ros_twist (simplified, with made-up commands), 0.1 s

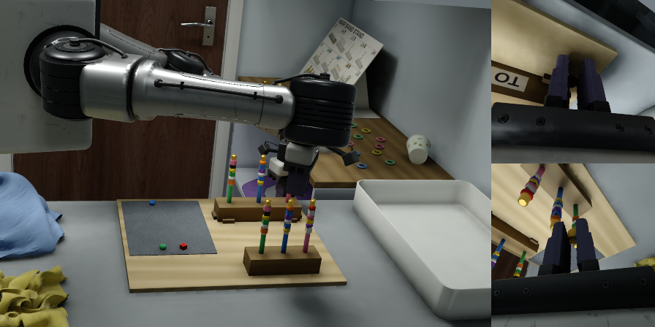R 509 -153 225, 0 0 -100, -64 -77 0, 11. L 667 163 37, 0 0 -100, 99 10 0, 14. Base. Camera -179 -1295 831, 41 82 -39, 91 -40 11

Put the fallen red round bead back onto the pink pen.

right_twist: {linear: {x: 0.000, y: 0.000, z: 0.000}, angular: {x: 0.00, y: 0.00, z: 0.00}}
right_gripper: {position: 0.007}
left_twist: {linear: {x: 0.000, y: -0.001, z: 0.221}, angular: {x: 0.01, y: -0.02, z: 0.62}}
left_gripper: {position: 0.009}
cmd_vel: {linear: {x: 0.000, y: 0.000}, angular: {z: 0.00}}
